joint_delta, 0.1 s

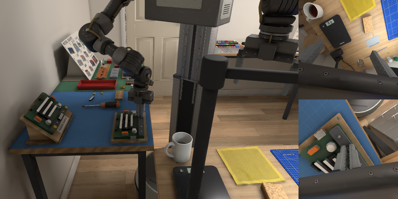R joints 50 9 -103 96 -74 -41 157, 304 -64 45, 0 0 -100, -30 95 0, 7. L joints -42 132 17 127 -46 6 152, 398 412 363, 0 0 -100, 0 100 0, 110. Torso joints 927. Camera 998 479 590, -72 -51 -47, -59 81 2

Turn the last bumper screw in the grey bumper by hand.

R500500500500500500498510
